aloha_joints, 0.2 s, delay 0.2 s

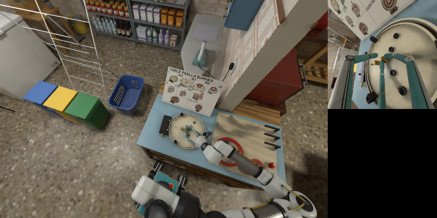R joints 80 56 -95 129 -142 31 41, 487 31 855, 48 68 -55, -32 -44 -84, 20, tips 0 -23 200, 13 5 199, -12 6 200. Torso joints 291. Base. Camera 108 23 1797, 42 23 -88, 47 -88 -1
[1.389, 0.980, -1.658, 2.256, -2.474, 0.548, 0.717, 0.12, 0.000, -0.023, 0.200, 0.013, 0.005, 0.199, -0.012, 0.006, 0.200, 0.291, 0.000, 0.000, 0.000]

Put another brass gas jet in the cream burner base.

[1.359, 0.997, -1.653, 2.270, -2.505, 0.543, 0.721, 0.02, 0.000, -0.023, 0.200, 0.005, 0.004, 0.197, -0.005, 0.003, 0.198, 0.291, 0.000, 0.000, 0.000]
